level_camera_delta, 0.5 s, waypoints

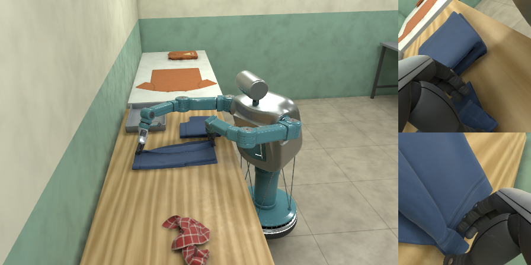R -377 985 1674, -38 91 14, -1 15 -99, 36, tips 15 21 124, 21 72 125, 4 72 125. L 57 994 1776, -1 100 6, 12 6 -99, 55, tips 16 -10 125, 21 -80 125, 4 -80 125. Base. Camera 1018, -1 46 89, 100 2 0

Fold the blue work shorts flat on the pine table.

R500498504493500499484t500508500i500490500m500490500 L499500507500500500484t500492500i500510500m500510500 B500500500
